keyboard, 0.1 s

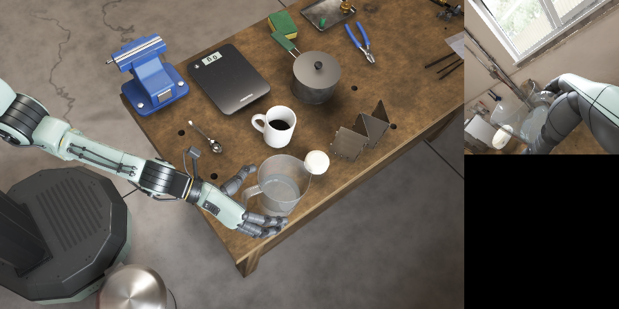R 100 927 367, 85 36 39, 42 0 -91, 115, tips 19 -21 142, 27 130 146, 6 131 147, -16 132 143. Camera 1008, 2 89 46, 100 -2 0

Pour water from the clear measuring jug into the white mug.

> d5 f1 w2 thumb 0 -1 -2
